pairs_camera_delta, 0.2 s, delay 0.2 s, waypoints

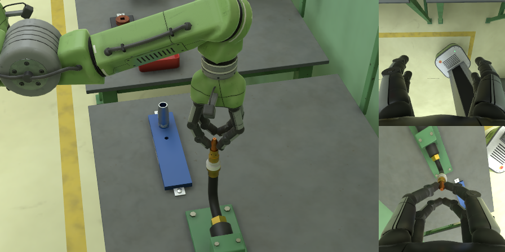R 49 18 1118, 0 75 66, -98 -13 15, 7, tips 19 -11 147, 18 12 147, -18 7 146, -18 -5 146. L -409 -134 1340, 3 75 66, 16 65 -75, 126, tips 18 74 147, 18 -74 147, -18 -74 147, -18 74 147. Base. Camera 979, 0 -75 -67

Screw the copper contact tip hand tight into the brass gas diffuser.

R: position x=+14 y=+7 z=-7 rotation rx=+0.1 ry=+41.5 rz=+36.7 grip=-7 thumb thumb_x=+0 thumb_y=+10 thumb_z=-4 index index_x=+0 index_y=-17 index_z=-7 middle middle_x=+0 middle_y=-11 middle_z=-5 ring ring_x=+0 ring_y=+12 ring_z=-6 | L: position x=+1 y=-1 z=+1 | base forward=+0 left=+0 turn_left=+0.0
